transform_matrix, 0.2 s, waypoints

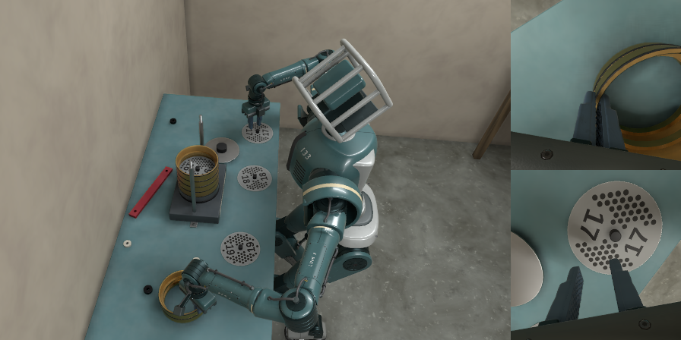R 287 -420 79, 0 1 -100, -78 -63 0, 32. L 405 411 62, 0 0 -100, 76 -65 0, 3. Base. Camera 265 1007 1353, 0 -67 -74, -100 -6 5
right matrix: 0.626 -0.780 -0.002 0.287 -0.780 -0.626 0.007 -0.420 -0.007 -0.003 -1.000 0.079; gripper: 0.032
left matrix: 0.646 0.764 0.002 0.405 0.764 -0.646 0.003 0.411 0.004 -0.001 -1.000 0.062; gripper: 0.003
base: 0.000 0.000 0.000

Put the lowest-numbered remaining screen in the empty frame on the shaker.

right matrix: 0.639 -0.769 -0.003 0.276 -0.769 -0.639 -0.002 -0.448 0.000 0.003 -1.000 0.055
left matrix: 0.646 0.763 -0.001 0.405 0.763 -0.646 0.006 0.411 0.004 -0.005 -1.000 0.062; gripper: 0.000
